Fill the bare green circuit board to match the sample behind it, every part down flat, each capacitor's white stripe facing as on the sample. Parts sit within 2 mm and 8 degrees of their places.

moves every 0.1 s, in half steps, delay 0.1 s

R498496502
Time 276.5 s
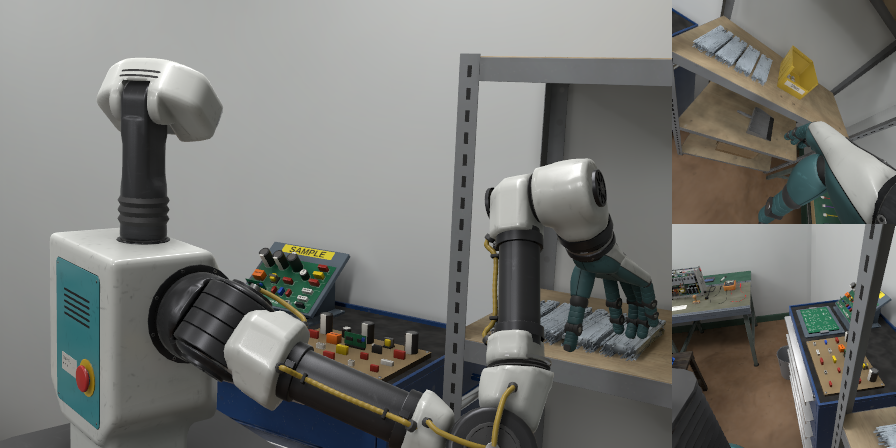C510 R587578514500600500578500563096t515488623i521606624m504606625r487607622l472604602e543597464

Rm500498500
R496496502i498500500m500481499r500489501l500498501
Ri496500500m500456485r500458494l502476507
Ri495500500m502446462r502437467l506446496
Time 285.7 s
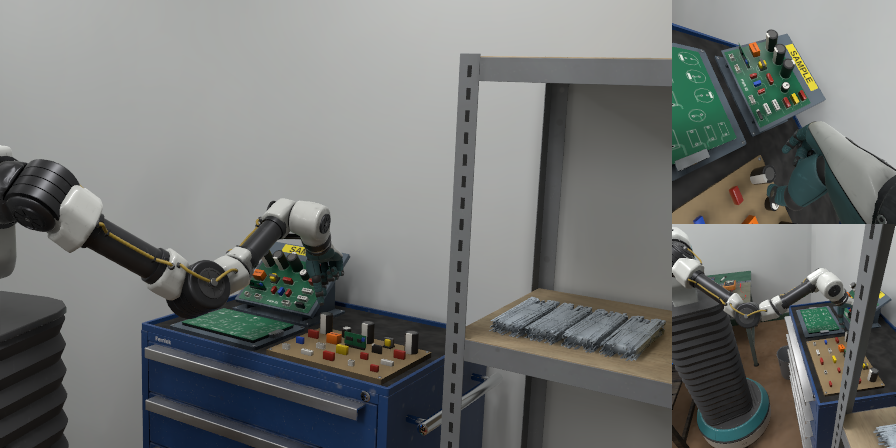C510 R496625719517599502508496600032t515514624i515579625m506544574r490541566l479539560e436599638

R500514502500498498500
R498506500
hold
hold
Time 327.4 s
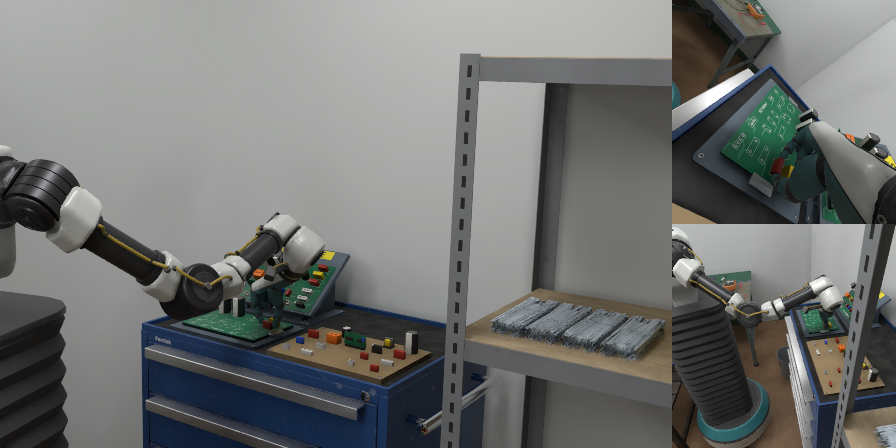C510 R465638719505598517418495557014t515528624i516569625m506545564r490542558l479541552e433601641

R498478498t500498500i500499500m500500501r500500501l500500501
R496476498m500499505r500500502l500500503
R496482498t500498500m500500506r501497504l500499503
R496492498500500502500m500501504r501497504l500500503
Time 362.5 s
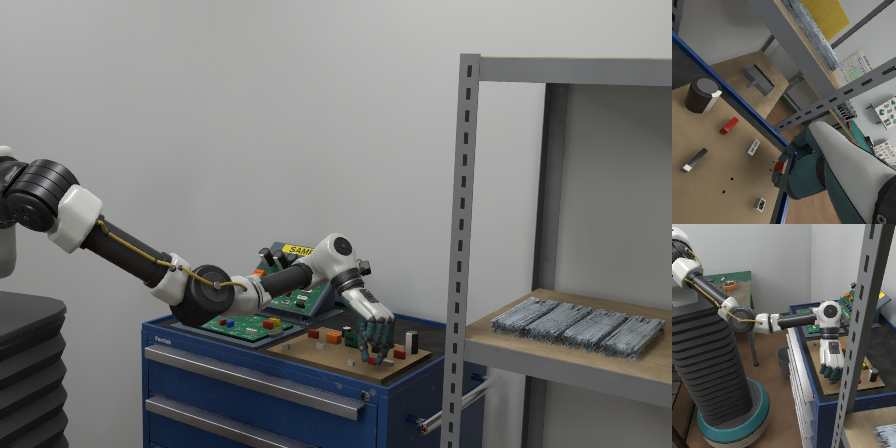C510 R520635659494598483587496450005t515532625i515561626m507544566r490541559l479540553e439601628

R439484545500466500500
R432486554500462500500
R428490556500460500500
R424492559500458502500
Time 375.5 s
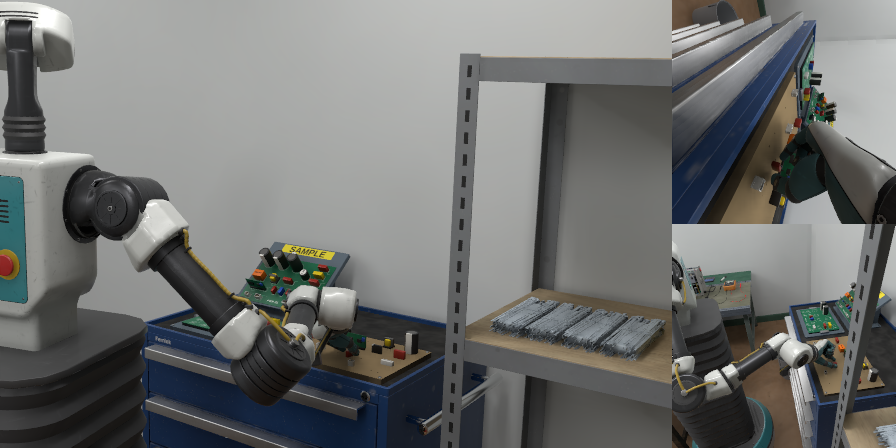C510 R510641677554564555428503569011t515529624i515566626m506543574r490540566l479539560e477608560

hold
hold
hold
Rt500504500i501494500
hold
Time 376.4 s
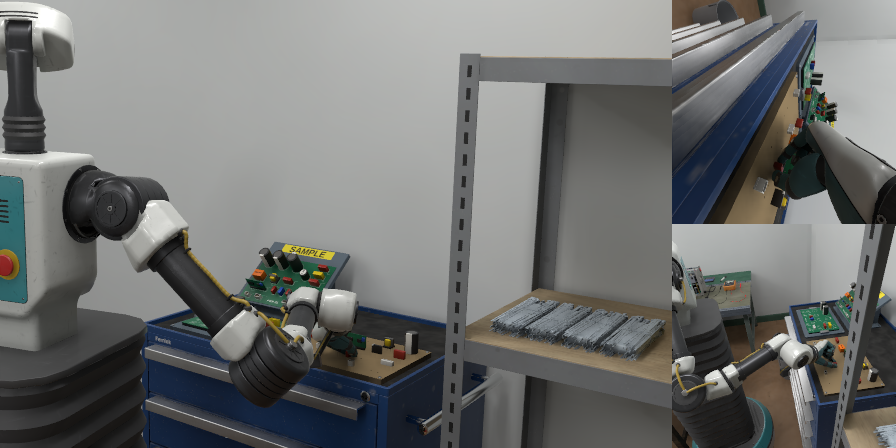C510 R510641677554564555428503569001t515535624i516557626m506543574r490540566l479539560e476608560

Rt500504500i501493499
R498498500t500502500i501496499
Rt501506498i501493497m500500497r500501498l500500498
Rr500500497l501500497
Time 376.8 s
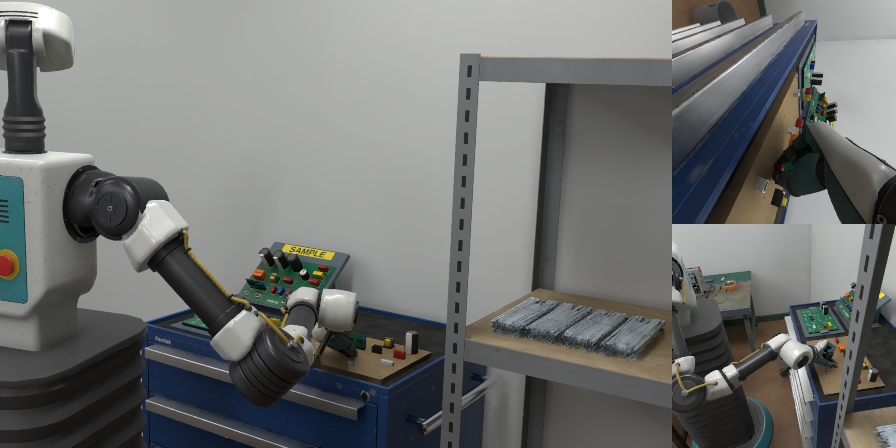C510 R510641677555564555428503569000t515535625i516554626m506544574r490540565l479539559e476608560

Rt501509498i501492498m500500497r500500497
Rt501508498m500500497r500500497l501501497
hold
Ri502491497m500500497r500500497l500500498
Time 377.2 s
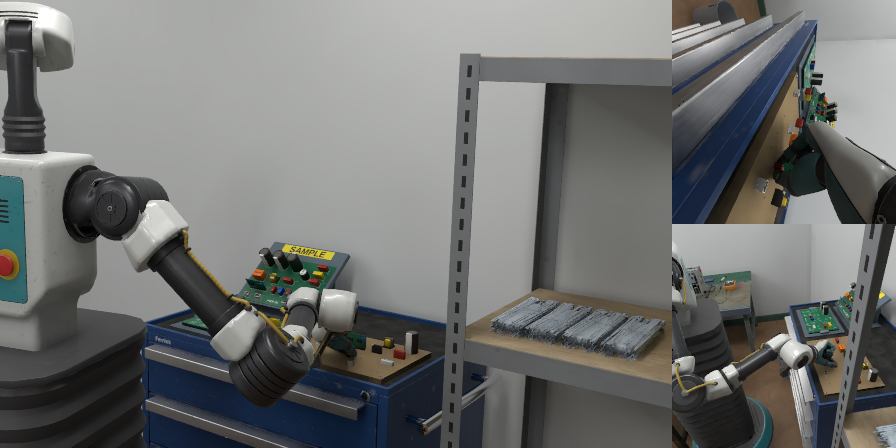C510 R510641677554564555428503569000t515536625i516554626m506544569r490540561l479540555e476608560

Rm500500497r500501497l500500498
hold
Rt502507498m500501498l500501499
R498498500
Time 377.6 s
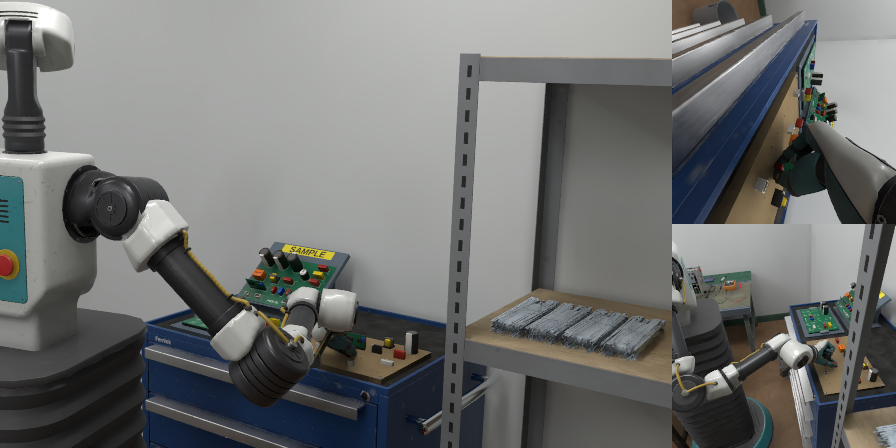C510 R510641677555564555428503569000t515536625i517554626m506544566r491541559l479540553e476608560

hold
hold
R498490500
R498484500498500500500
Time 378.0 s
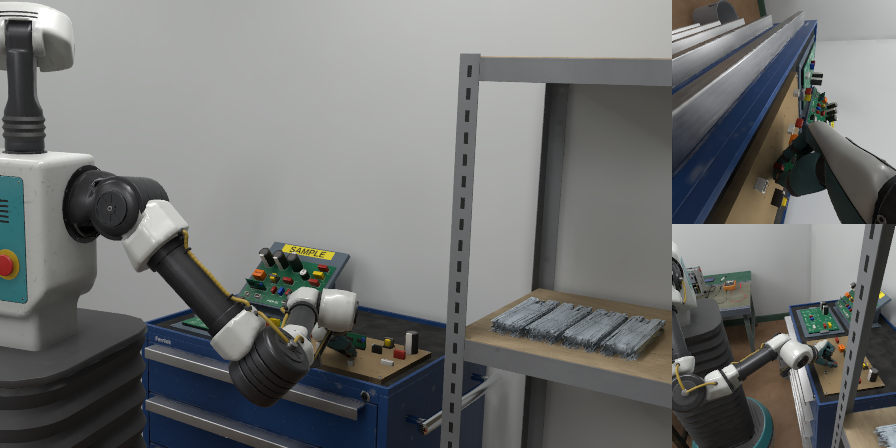C510 R510640677554564554428503569000t515536625i517554626m506545566r491541559l479541553e477608560

R496478502496502502500
R494478503491504507500
R492480503487506513500
R492484503484508518500
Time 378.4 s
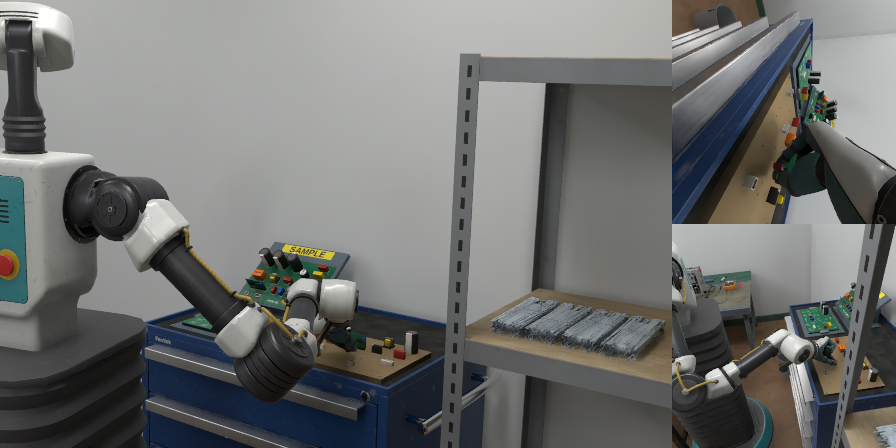C510 R509637677551571548430503571000t515536625i517554626m506545566r491541559l479541553e479606562

R492486503480510520500
R492488503479510525500
R490490503477510527500
R490490503477510527500
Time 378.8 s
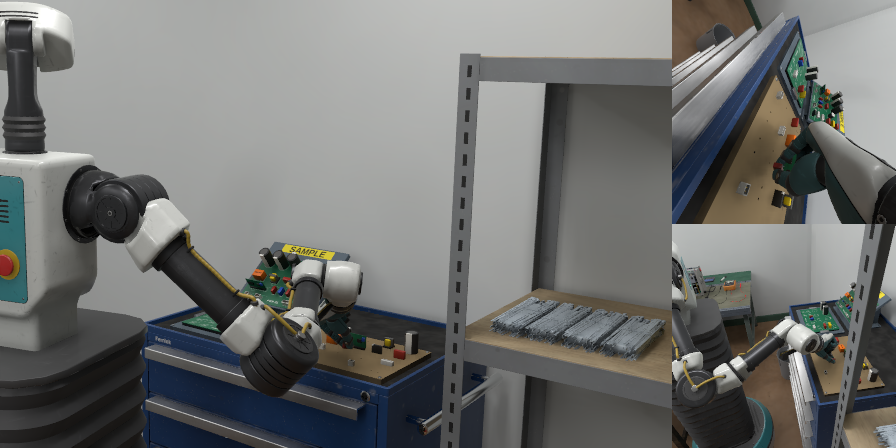C510 R508636676542584535434502575000t515536625i517554626m506545566r491541559l479541553e480607569

R492492503477512527500
R492492503477512529500
R492492503479512529500t502508498i500493498r499501499
R492492503479512529500
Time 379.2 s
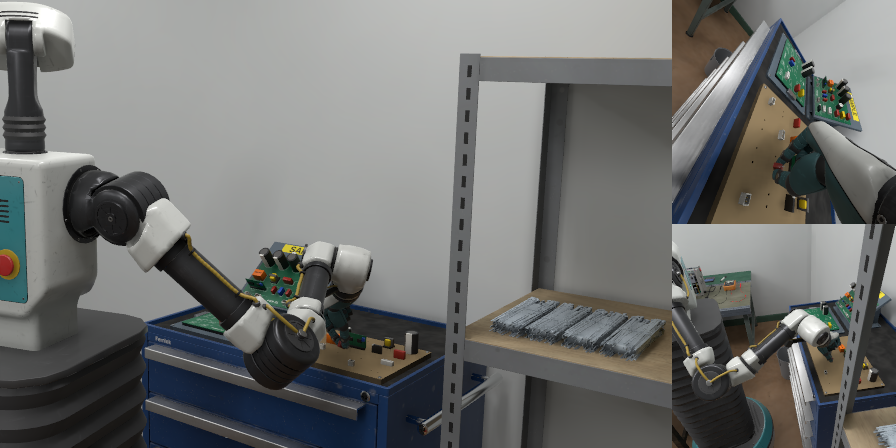C510 R506635676526595517440502580000t516536625i517554626m506545566r490542558l479541553e480608580

R492496501479512531500
R492496501481510530500
R494496501481510530500
R494496501481512528500
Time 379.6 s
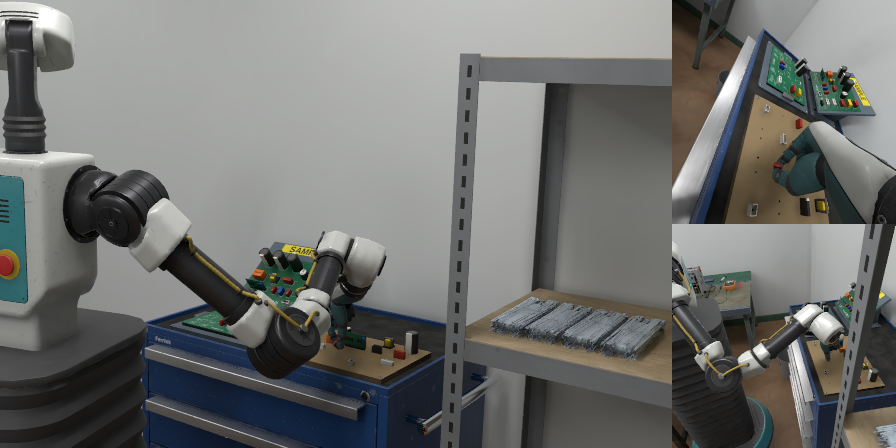C510 R504635676502600500447501585000t516536625i516555626m506545566r490542558l478541553e480607589

R492496501481512530500
R492496499483512530500
R494498499484510532500
R494500499485510532500
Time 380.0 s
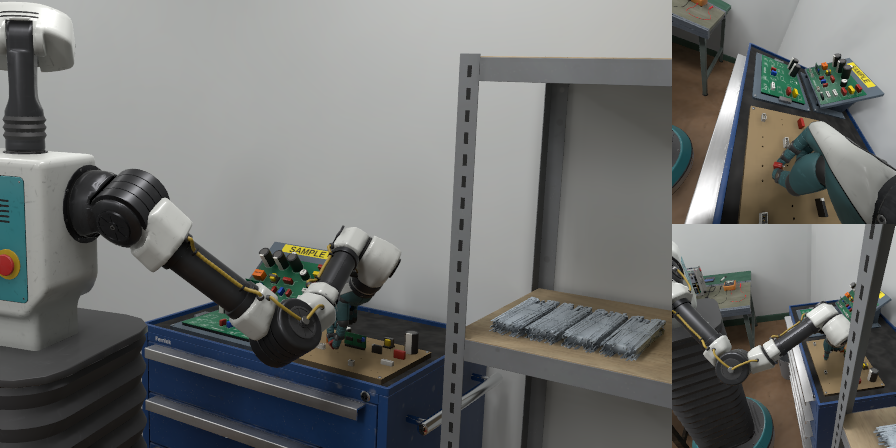C510 R503636675482598490453501588000t516536625i516555626m506545566r490542558l478541553e481605596

R494500501485512532500
R494500499485512532500
R494502497485510532500
R494504497487510530500
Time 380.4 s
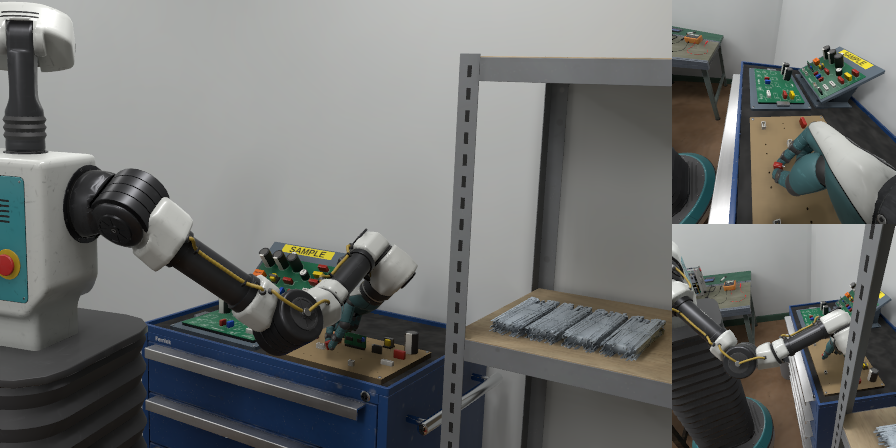C510 R501636675456588481461500592000t516536625i516555626m506545566r490542558l478541553e481602602

R492504499489510525500
R494504497493508523500
R494504497494506519500
R496504496495504513500
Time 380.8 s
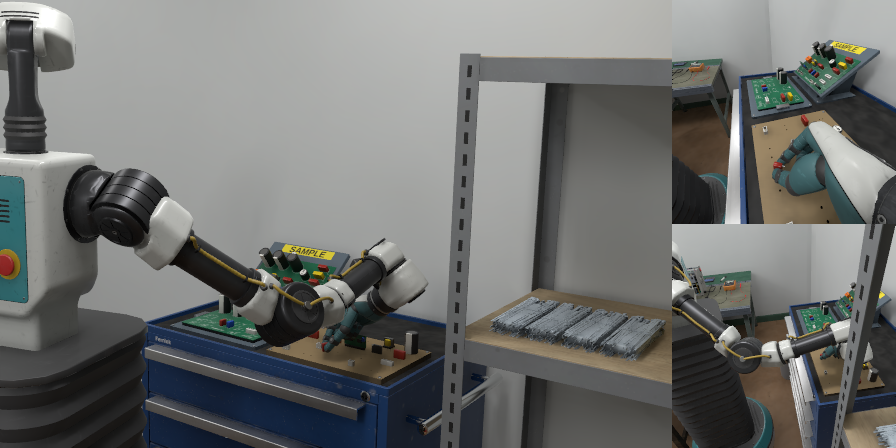C510 R499637675443579479466500594000t516536625i516555626m506545566r490542558l478541553e481600606

R496504498497504508500
R496504498
R496502498
R498500498500500500500
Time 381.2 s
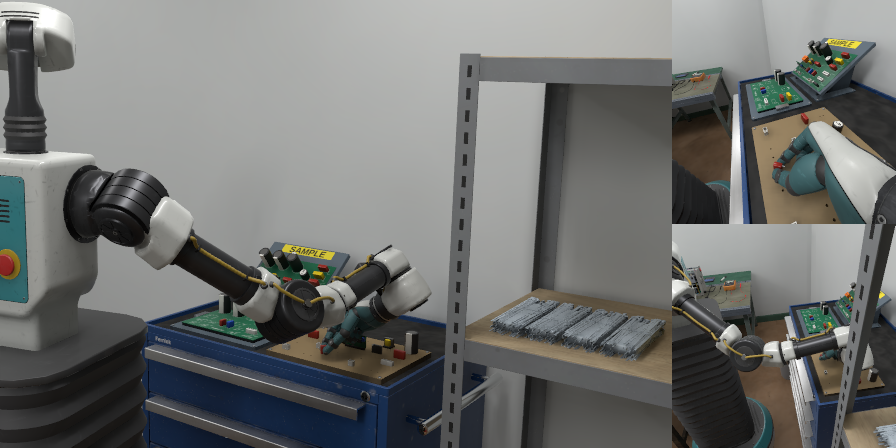C510 R499639675439577479468500595000t516536625i516555626m506545566r490542558l478541553e481600607

R498498498
hold
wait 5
R496496496
R495496494
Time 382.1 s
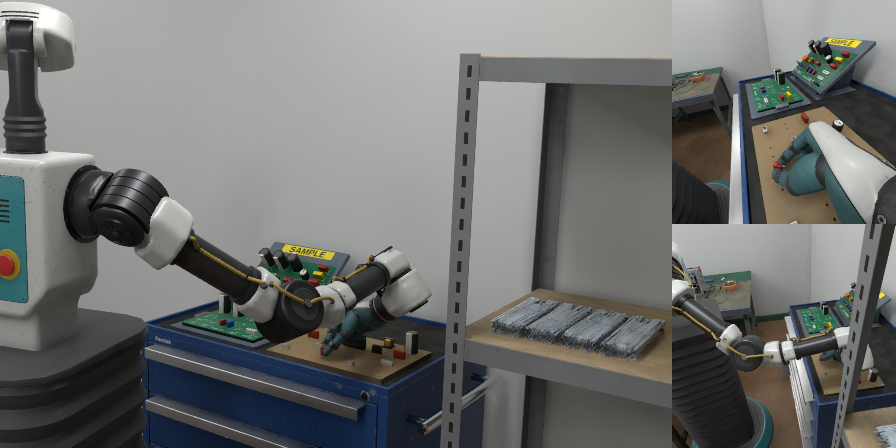C510 R499639675439577479468500595000t516536625i516555626m506545566r490542558l478541553e481600607

hold
hold
hold
R498498500
R496502500t500507497i501491497
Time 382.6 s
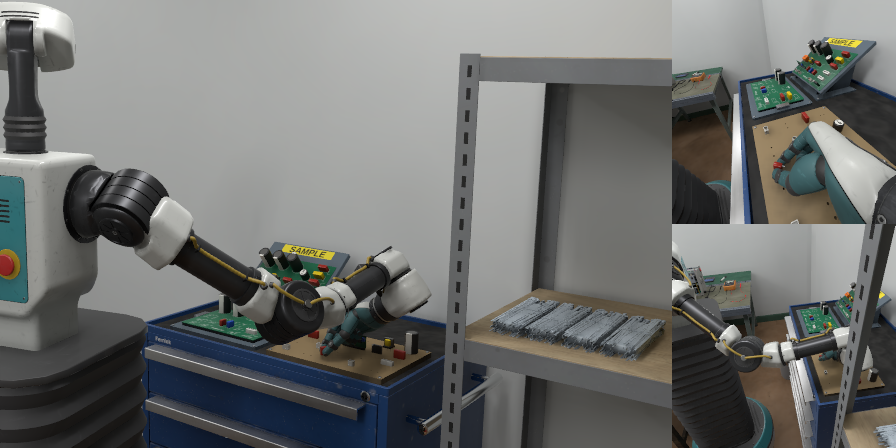C510 R499639674439577479468500595000t516536625i516555626m506545566r490542558l478541553e481600607

R496504500
R496504498
R498502498
hold
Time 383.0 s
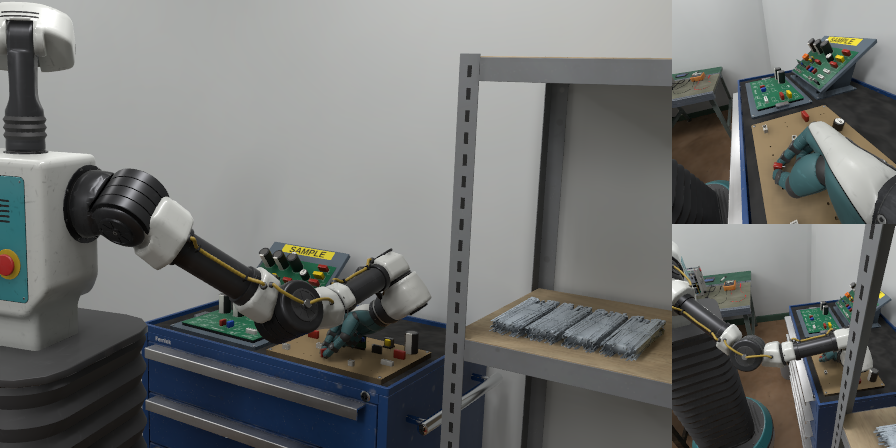C510 R499641675439577479468500595000t515535624i516554626m506545566r490542558l478541553e481600607

hold
hold
Rt501504499i501496499
Rt501500500i500499500
Rt500498500i500502500
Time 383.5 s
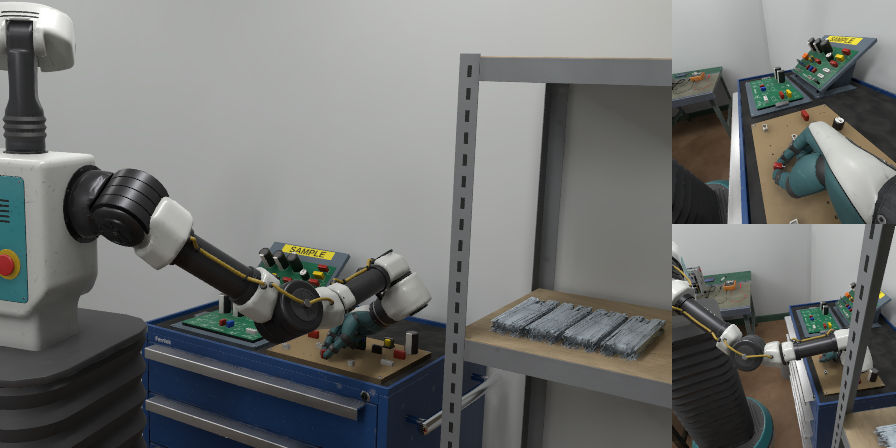C510 R499641675439577479468500595000t516535624i516555627m506545566r490542558l478541553e481600608

R496496498t500496500i500504500
Rt500492500i499512499m500500502r500500502l500500502
Rt500491500i498515498m500499505r500498503l500500503
Rt500495500i499510498m500500506r500497504l500500503
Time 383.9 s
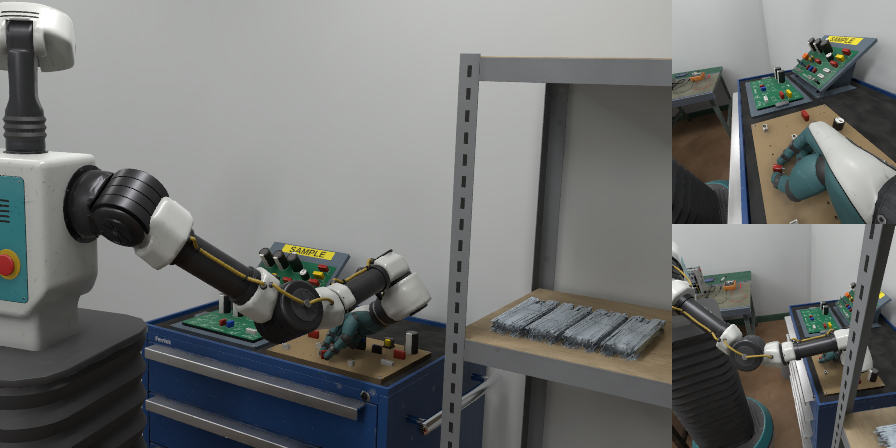C510 R499641675439577479468500595014t515526624i515565625m506544569r490541561l478541555e481600608

Rt499502500i499503499m500499505r500498503
Ri500498500r500500502l500500502
Rm500500502r500500502
Rt499503500r500500502
R496492498r500500502
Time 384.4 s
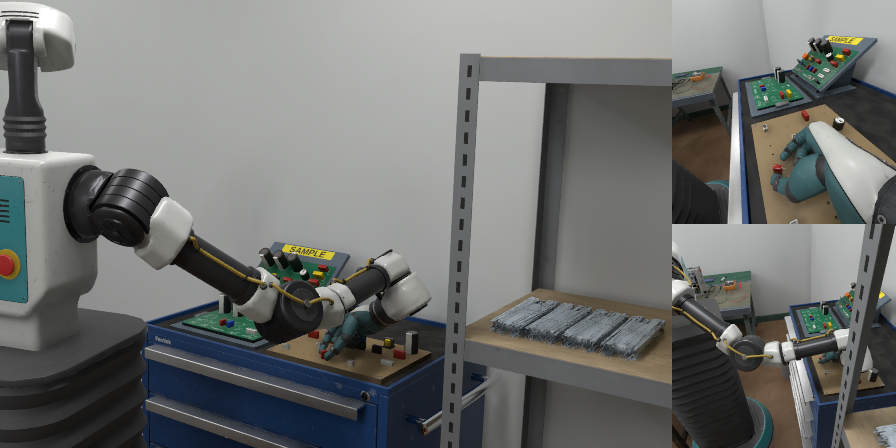C510 R499641675439577479468500595011t515529624i515565625m507544573r490539564l478541558e481600608

R496486498l501499501
R498480498r500501501
R498474498t500499500r500501501
R498470498l500499501
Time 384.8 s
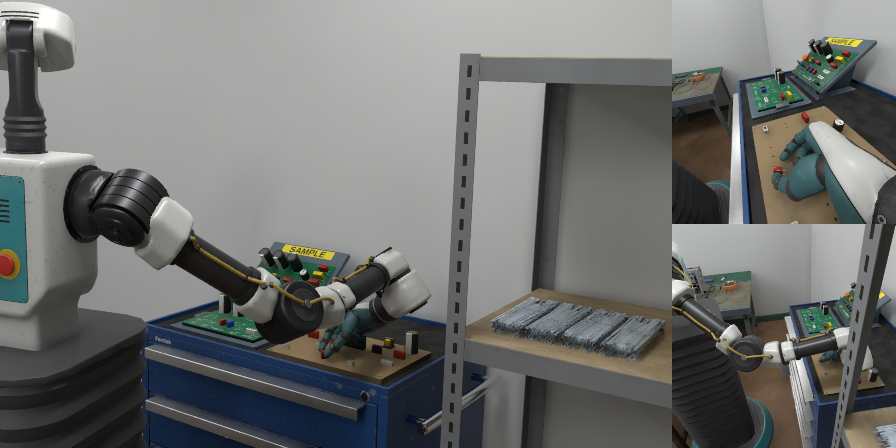C510 R499638675439577479468500595009t515530624i515565625m507544574r490540566l479540559e481600607

R496472496
R496476498
R496484498
hold
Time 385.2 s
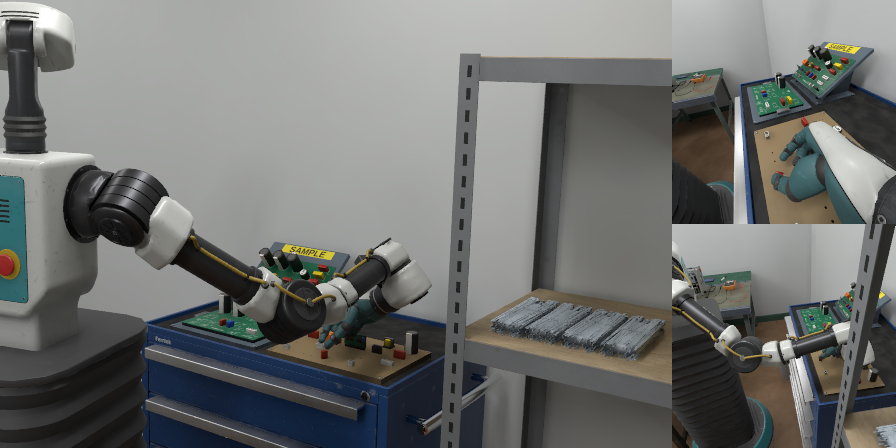C510 R499634675439577479468500595010t514529624i515565625m507544574r490540566l478539560e482599606

hold
hold
R498494498500504500500t501499500i500500501
R498492498500508500500
R498492496500514500500t500499500
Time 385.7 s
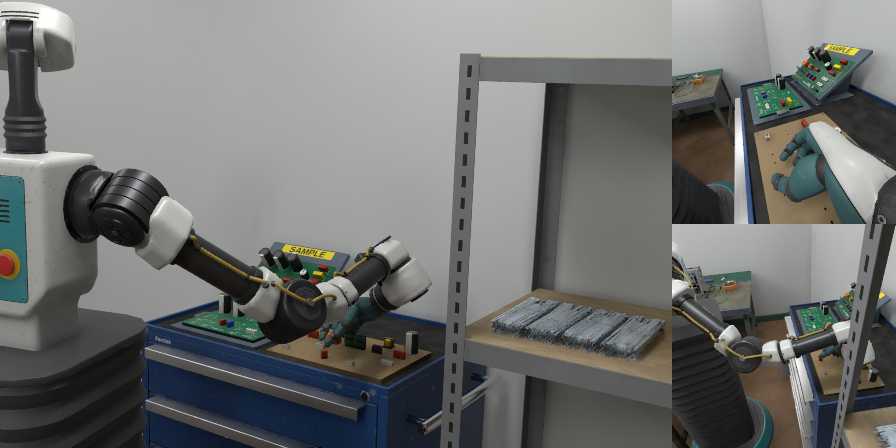C510 R499633675439577480469500595011t515529624i515565626m507544574r490540566l478539560e483600604

R497492494500520500500
R497494492500528500500m500500501
R499494492500536500500
R497494492500542500500
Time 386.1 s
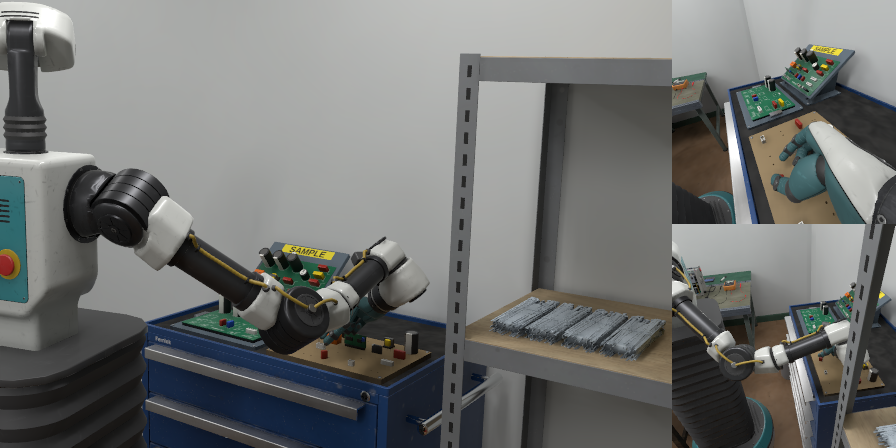C510 R499633674436577493489500599011t515528624i515565626m507544574r490540566l478539560e484601591

R497494492500548500500
R495494493500550500500
R495496493500552500500
R495496493500552500500
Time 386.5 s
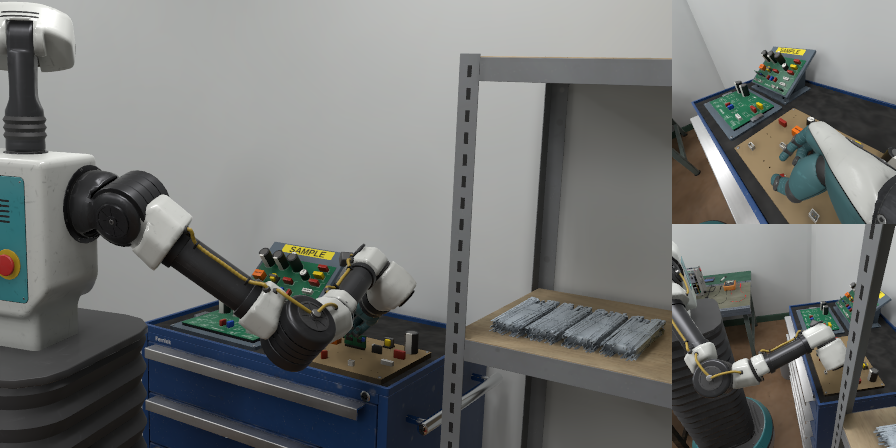C510 R499632674437577512520501598011t515528624i515565626m507544574r490540566l478539560e487598571

R495496493500554500500
R495496494502552500500
R494496497502550500500
R492496497500550502500
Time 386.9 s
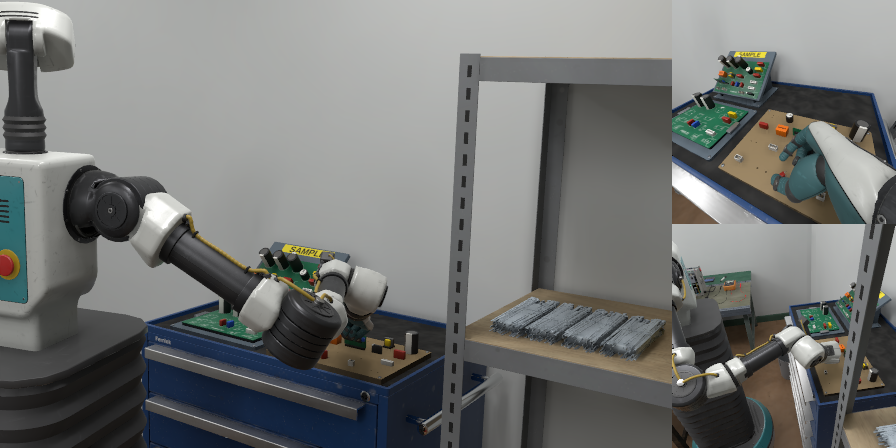C510 R499632673448577536558500582011t515528624i515565626m507544574r490540566l478539560e488592557

R490496497500550502500
R492496497502552500500
R494498497502554500500
R494498499500554500500
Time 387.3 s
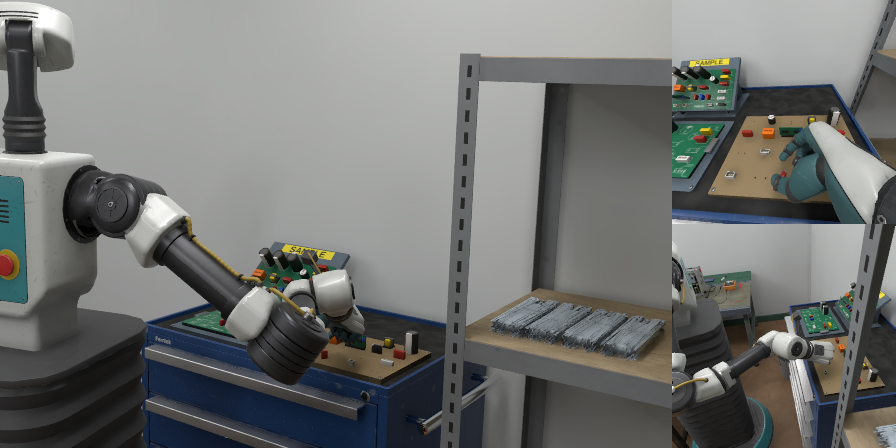C510 R498632672464576554583500555011t515528624i515565626m507544574r490540566l478539560e479602553

R494496499500554500500
R492498499500554498500
R492498501500552498500
R492498503498552500500
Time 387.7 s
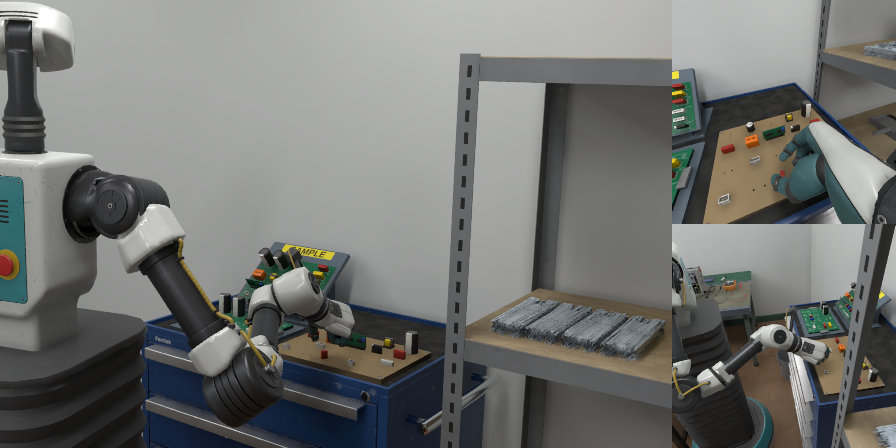C510 R498632672484576563597500525011t515528624i515565626m507544574r490540566l478539560e458623563

R492500503498554500500
R492502501498554500500
R490502501498552500500
R492500503500552500500
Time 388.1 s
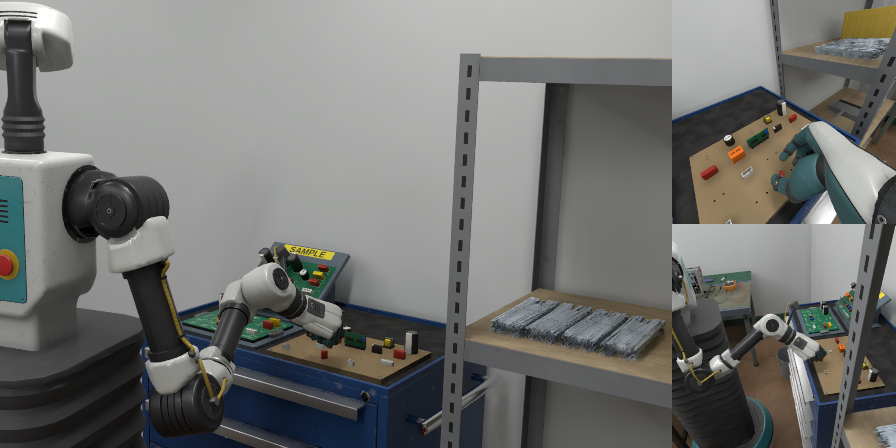C510 R497632672511576564598501482011t515528624i515565626m507544574r490540566l478539560e435633582

R493500505500552500500
R491502505498552500500
R490502503498552500500
R492502503500552500500
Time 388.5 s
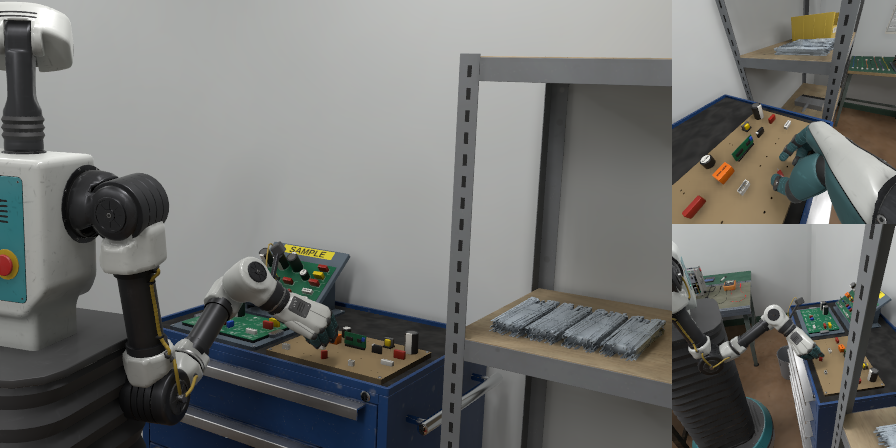C510 R497633672533577555585501447011t515528624i515565626m507544574r490540566l478539560e423633597

R493502505500552498500
R493502505498552498500
R493502505500550500500
R494504505500544500500
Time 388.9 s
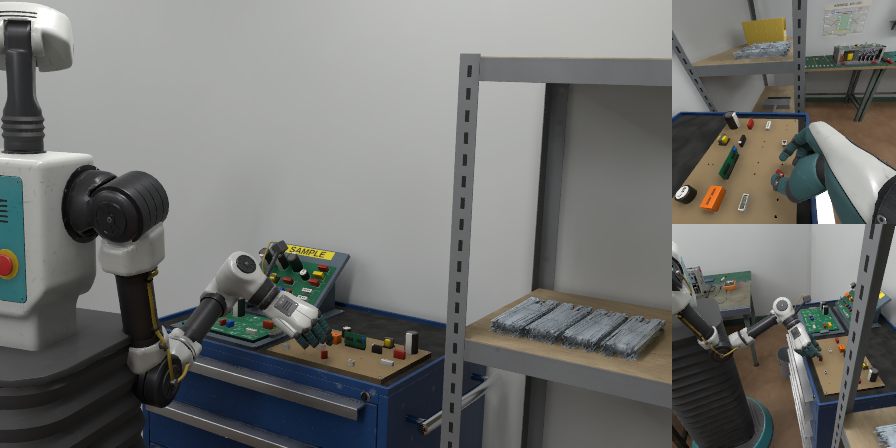C510 R496633672552576539560500420011t515528624i515565626m507544574r490540566l478539560e420629610

R496506502500538500500
R496506500500530500500
R496506500500524500500
R496508500500516500500
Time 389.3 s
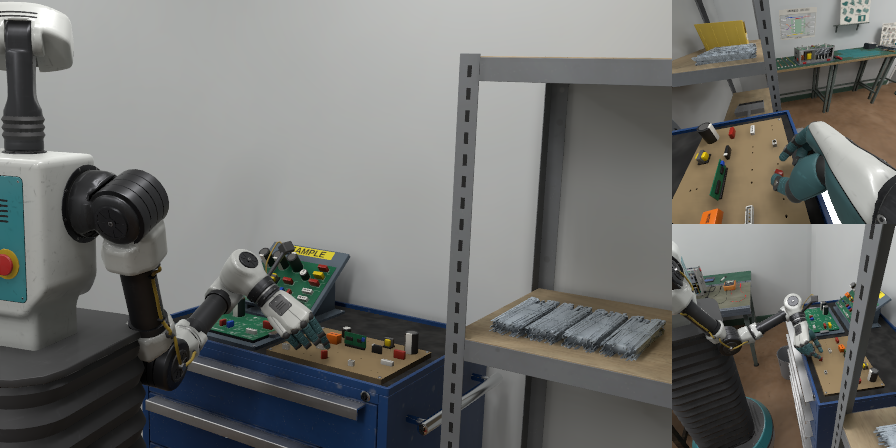C510 R496635672559576526540500408011t515528624i515565626m507544574r490540566l478539560e422626617

R498510500
R498506500500502502500
R498502498
hold
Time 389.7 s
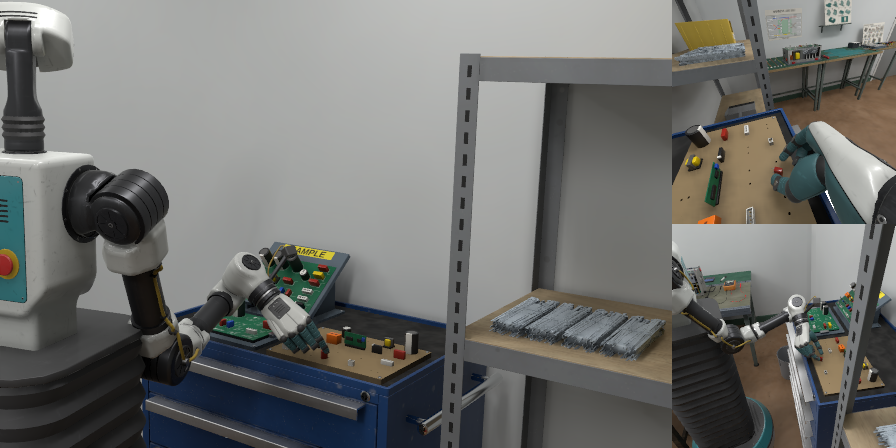C510 R496637672560577523536500407011t515528624i515565626m507544574r490540566l478539560e423625618

hold
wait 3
R496502500502500498500
R496508500
R496510500
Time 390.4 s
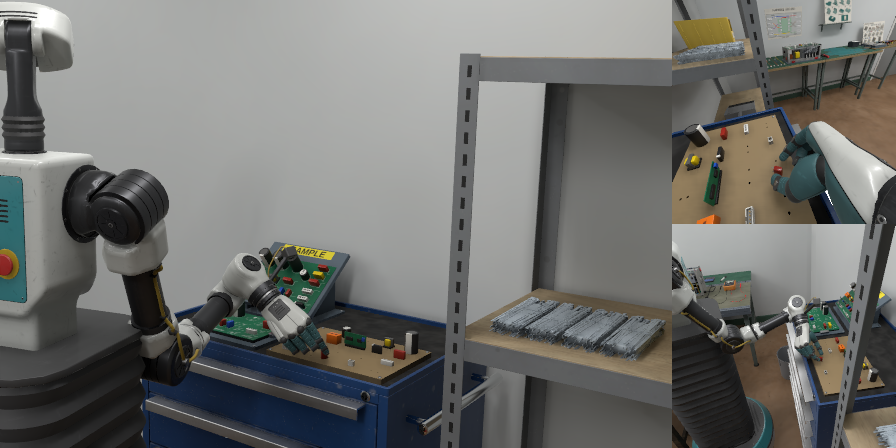C510 R496639672560576524536501407011t515528624i515565626m507544574r490540566l478539560e423626618

R498510500
R498508498
R498506498
hold
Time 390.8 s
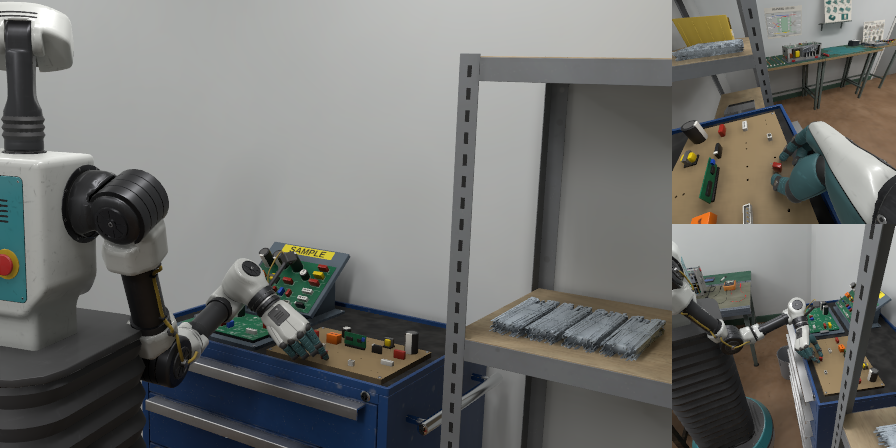C510 R496641672560576524536501407011t515528624i515565626m507544574r490540566l478539560e423626617

hold
hold
hold
hold
R498498500i500500499
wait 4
Rt500505500i500497501
hold
Rt500505500i500496500
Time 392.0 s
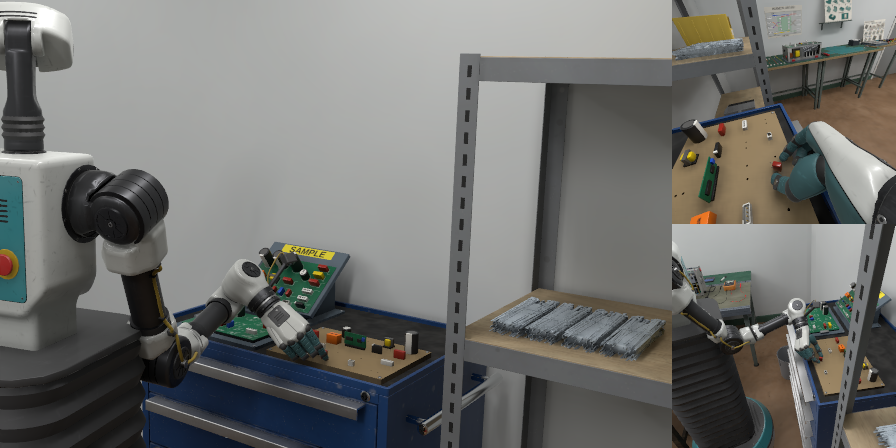C510 R496641672560576524536501407007t515532624i515563626m507544575r490540566l478539560e423626617

Rt499505500i500494500
Ri500494500
Rt499505500i500499500
Rt500505500
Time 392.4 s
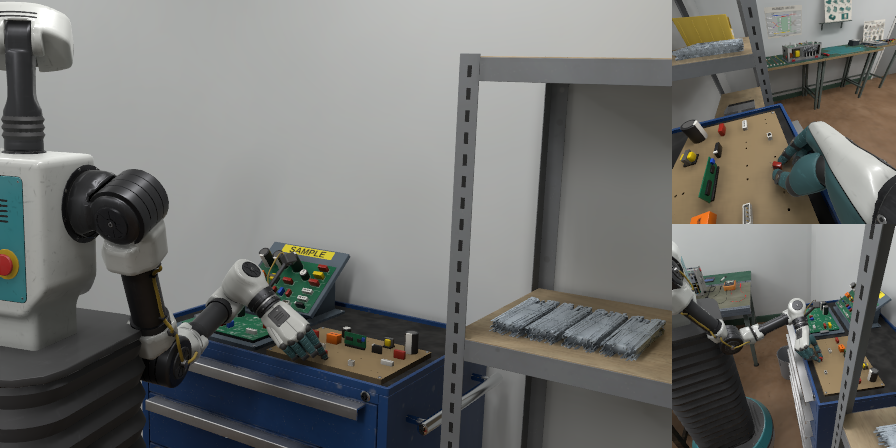C510 R496641672560576524536501407000t516537625i516558626m507544575r490540566l478539560e423626617

Rt500506500
Rt499502499i500497499
Rt499504498i501492498m500500498r500500499l501500499
Rt499504498i501491498m500500497r500500497l501500497
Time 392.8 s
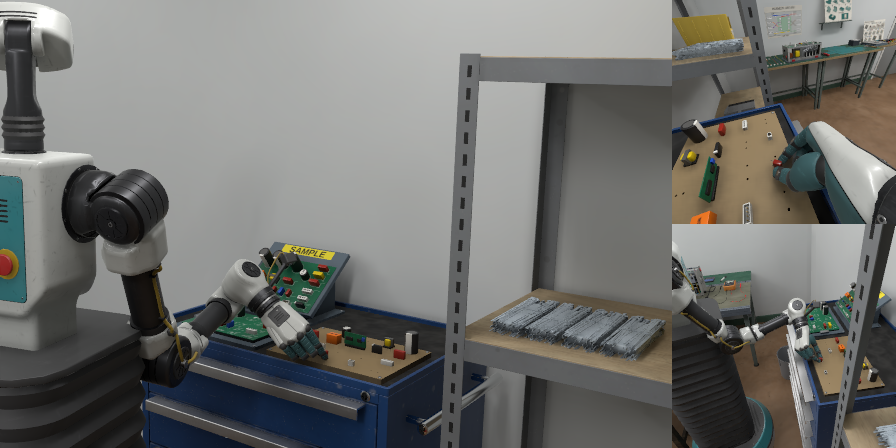C510 R496641672560576524536501407000t516538625i516558626m507544574r490540566l479539559e423626617

Ri501494499m500500497
Ri501496499m500500497r500500497
Rm500500497r500501498l500501498
Rm500500497r500501498
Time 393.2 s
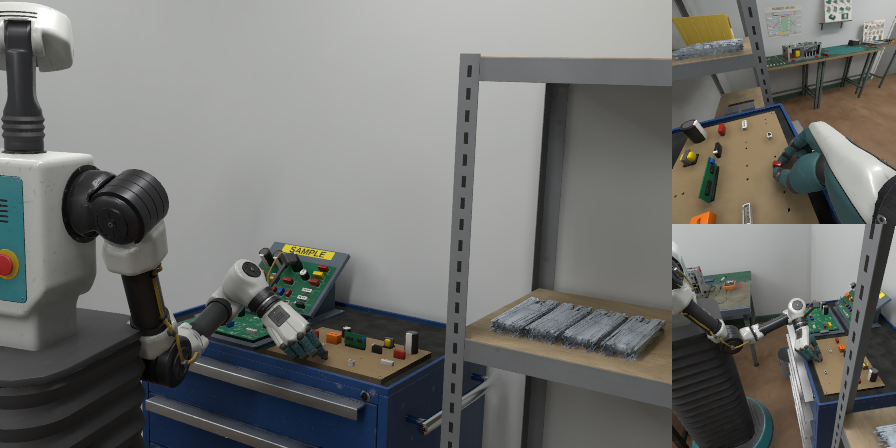C510 R496641672560576524536501407000t516538625i516558626m507544570r490541562l479540556e423626617

hold
hold
hold
R498490500
R500482498500498500500
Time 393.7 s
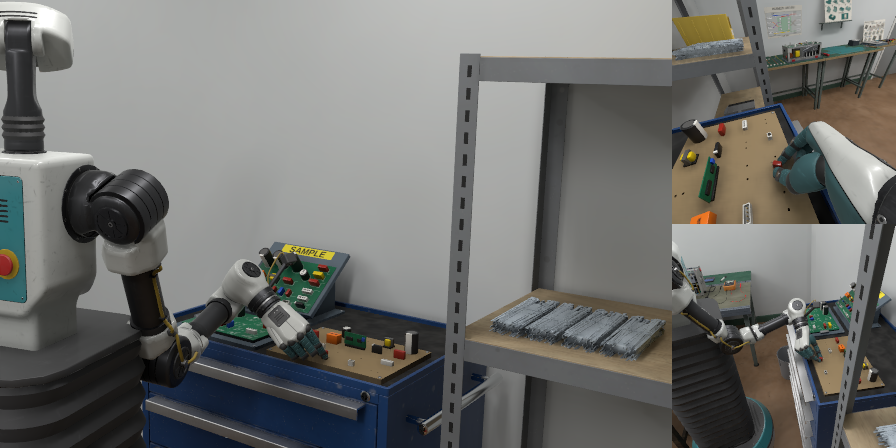C510 R496641672560576524536501407000t515538624i516558626m507544568r490541561l479540555e423626617

R502476498498492502500
R506476495495486509500
R511480493493480513500
R515482490490472517500t501504499r500500499
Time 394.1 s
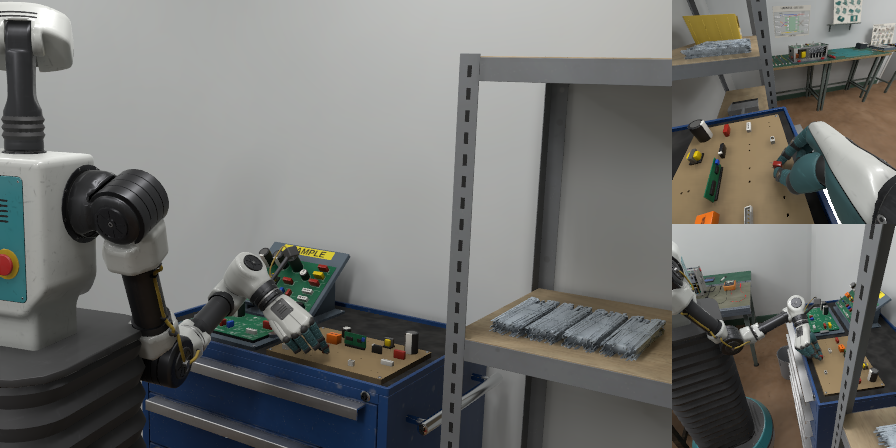C510 R497637672554580527545500410000t515538624i516558626m507544568r490541561l479540555e424626616

R517486488486466522500
R519486486484462522500
R521488488482460522500
R521488490478460521500
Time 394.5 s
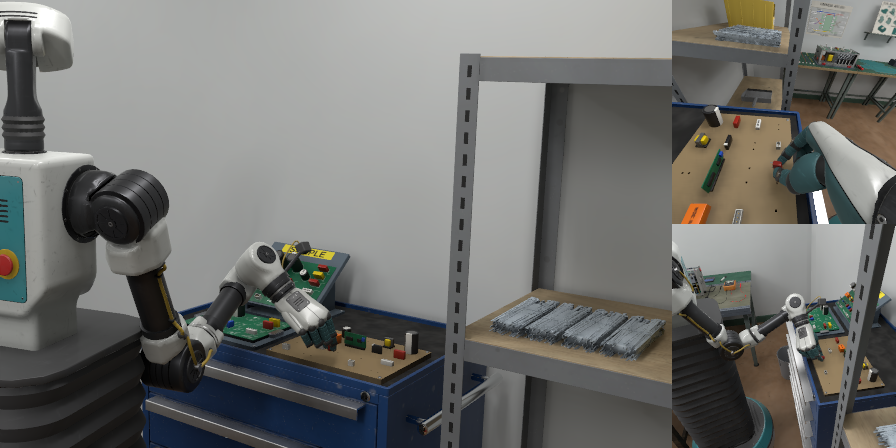C510 R501635669532590529567500426000t515538625i516558626m507544568r490541561l479540555e432627612

R521490490476460519500
R521492492474458519500
R521492492474458517500
R519492492474458515500
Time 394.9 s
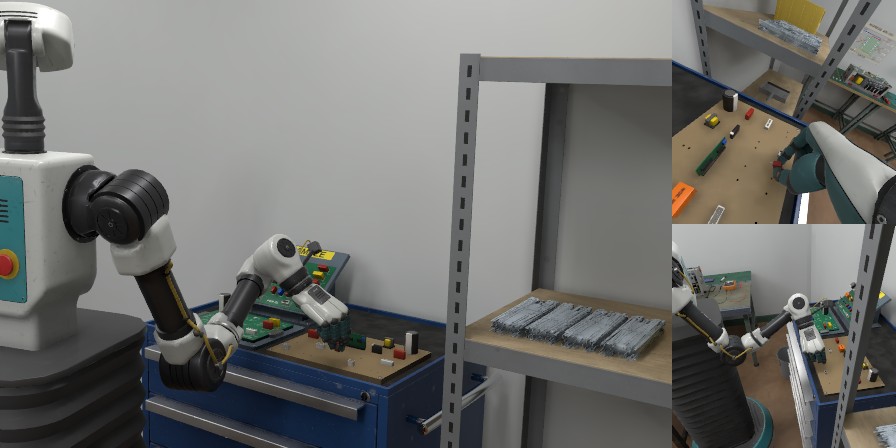C510 R505634667512597519586499449000t515538625i516558626m507544568r490541561l479540555e442626610

R517494492473458513500
R517494492471460509500
R517496494471460507500
R515496494470458505500
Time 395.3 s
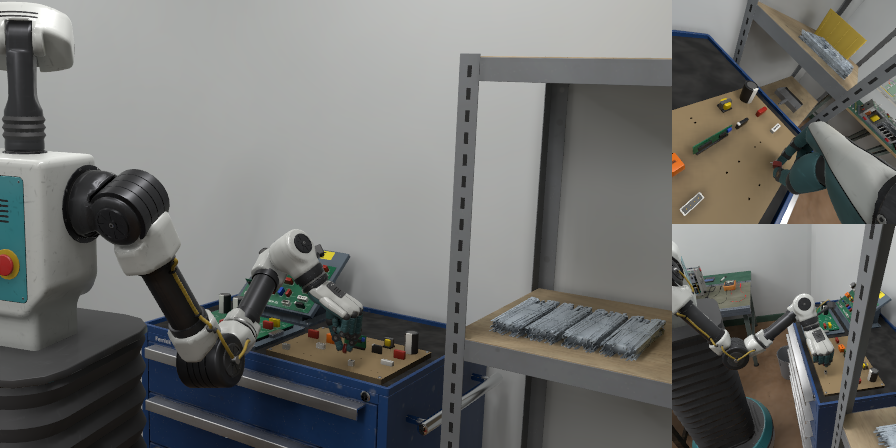C510 R509634665501600497598499480000t515538625i516558626m507544568r490541561l479540555e448624610

R515498492470458503500
R515498492470458499500t502504498
R513496492470458497500
R511498493469460495500
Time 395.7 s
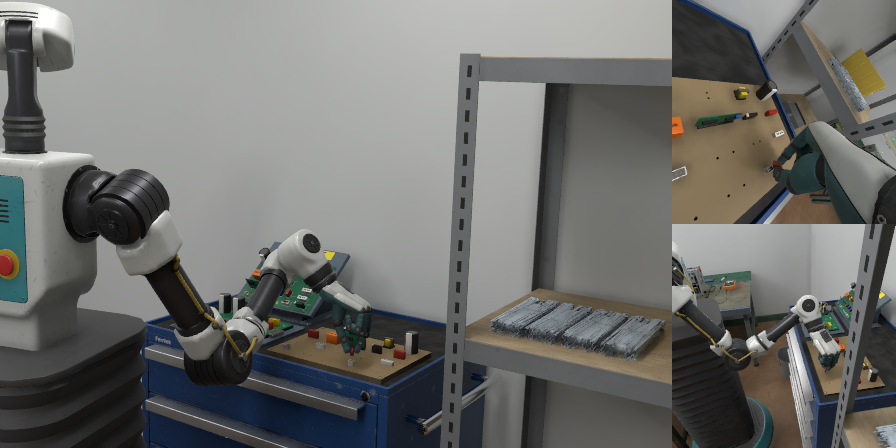C510 R513634663503598478600498507000t517538624i516558626m507544568r490541561l479540555e451623609

R511498493471458493500
R511500493471458491500
R511500491471458489500
R509502491472458487500
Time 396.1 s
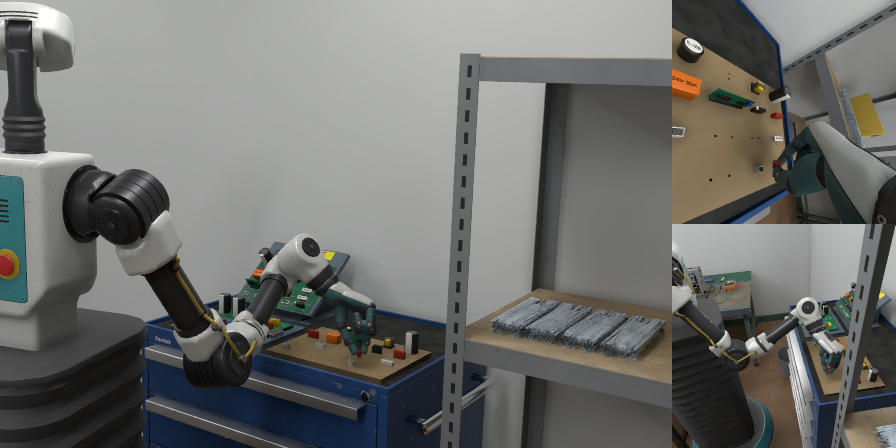C510 R516635661518590461593498537000t517538624i516558626m507544568r490541561l479540555e450624607

R509502491474460485500
R509504489474458483500
R509504489476460483500
R507504487480462480500
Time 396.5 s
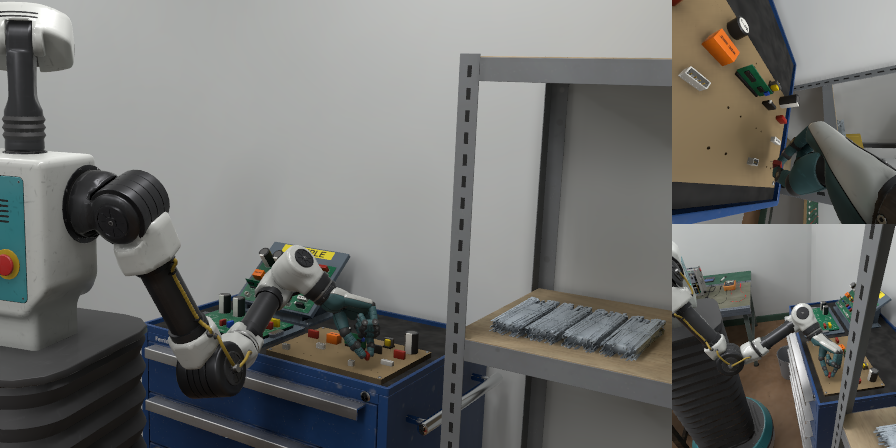C510 R520635658543577453575497566000t517538624i516558626m507544568r490541561l479540555e448627601

R505506489484466482500t499504499i500495498
R505508489486470483500
R505506491488478487500
R503506494493482489500
